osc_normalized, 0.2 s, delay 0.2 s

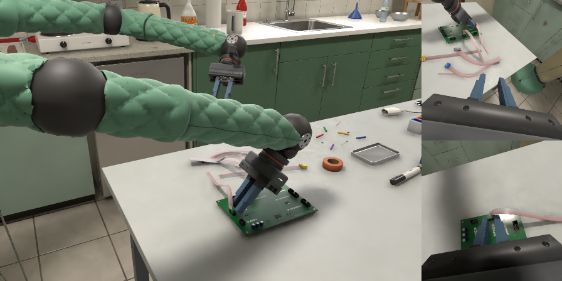R 871 15 28, -54 -37 -75, -56 83 -1, 13. L 792 410 147, -14 -78 -61, -98 18 0, 28. Camera 882 -697 536, -10 90 -43, 99 11 1

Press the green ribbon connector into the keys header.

[0.000, 0.000, 0.000, 0.000, 0.000, 0.000, 0.48, -0.002, 0.000, 0.002, 0.000, 0.000, 0.000, 0.49]
